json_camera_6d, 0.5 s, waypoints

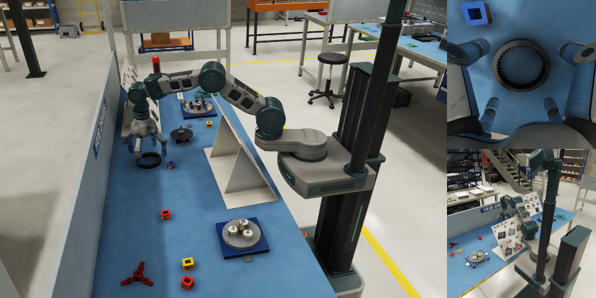R -319 10 1398, 1 85 53, -98 -10 17, 124, tips 0 -72 158, 71 0 158, 0 72 158, -71 0 158. Base. Camera 1656, 0 -85 -53
{"arm": {"position": [-0.319, 0.010, 1.398], "rotation": [-0.201, 0.516, -0.833, -0.980, -0.101, 0.174], "gripper": 0.124, "thumb": [0.000, -0.072, 0.158], "index": [0.071, 0.000, 0.158], "middle": [0.000, 0.072, 0.158], "ring": [-0.071, 0.000, 0.158]}, "base": [0.000, 0.000, 0.000]}

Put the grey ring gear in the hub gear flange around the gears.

{"arm": {"position": [-0.318, 0.037, 1.414], "rotation": [-0.201, 0.516, -0.833, -0.980, -0.102, 0.173], "gripper": 0.125, "thumb": [0.000, -0.072, 0.158], "index": [0.071, 0.000, 0.158], "middle": [0.000, 0.072, 0.158], "ring": [-0.071, 0.000, 0.158]}, "base": [0.000, 0.000, 0.000]}
